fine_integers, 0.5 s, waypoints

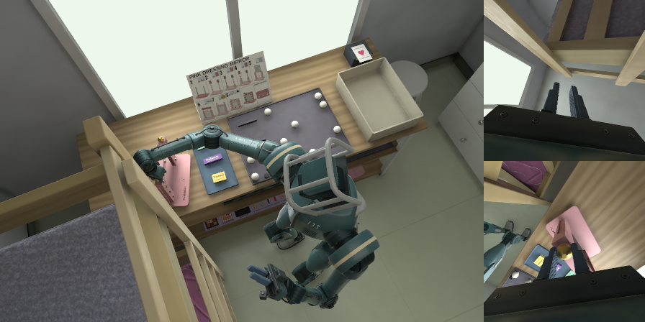R 515 -510 290, 0 0 -100, 61 -79 0, 27. L 395 89 567, 44 -57 69, 24 82 53, 20. Base. Camera 453 247 1800, -18 -37 -91, -84 54 -6
51456,-51014,28973,29714,10173,44,2726,39526,8925,56694,6173,5294,-952,2035,0,0,0

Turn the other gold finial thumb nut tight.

51469,-51027,29065,30661,-7015,-70,29,39520,8933,56699,6172,5293,-952,2036,3,2,2
